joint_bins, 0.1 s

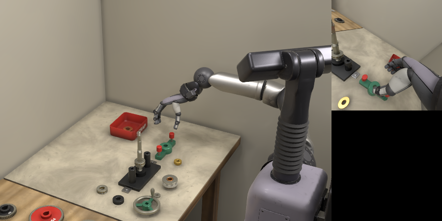R joints 131 77 50 85 -63 -53 6, 536 -350 959, 0 39 -92, 100 1 0, 58, tips 12 4 104, 17 74 105, 4 74 105, -10 75 102. Torso joints 689. Base. Camera -151 1012 1848, 40 -78 -48, -89 -46 1

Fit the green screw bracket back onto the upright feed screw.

125 129 126 127 131 132 124 182 128 128 128 128 128 128 128 128 128 128 128 128 128 128 128 128
